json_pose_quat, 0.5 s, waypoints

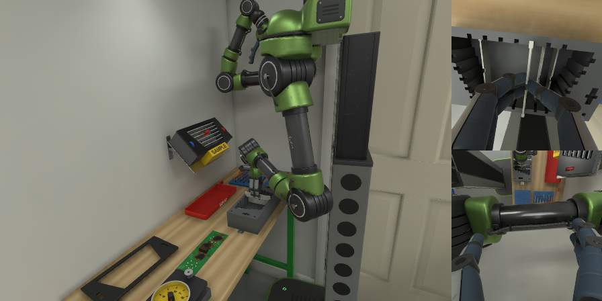R 253 -229 1514, 0 0 -100, 100 0 0, 126, tips 0 -75 146, 12 74 147, -12 74 147. L 245 15 936, 0 6 -100, -11 -99 -6, 0, tips 0 7 144, 12 -7 146, -12 -7 146. Base. Camera -54 969 1471, 40 -86 -31, -92 -40 -7
{"right": {"position": [0.253, -0.229, 1.514], "rotation": [0.001, -0.707, -0.707, 0.001], "gripper": 0.126, "thumb": [0.000, -0.075, 0.146], "index": [0.012, 0.074, 0.147], "middle": [-0.012, 0.074, 0.147]}, "left": {"position": [0.245, 0.015, 0.936], "rotation": [0.032, -0.998, 0.054, -0.001], "gripper": 0.000, "thumb": [0.000, 0.007, 0.144], "index": [0.012, -0.007, 0.146], "middle": [-0.012, -0.007, 0.146]}, "base": [0.000, 0.000, 0.000]}

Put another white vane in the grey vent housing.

{"left": {"position": [0.244, 0.014, 0.905], "rotation": [0.067, -0.996, 0.054, -0.011], "thumb": [0.000, -0.008, 0.137], "index": [0.012, 0.007, 0.139], "middle": [-0.012, 0.004, 0.141]}}
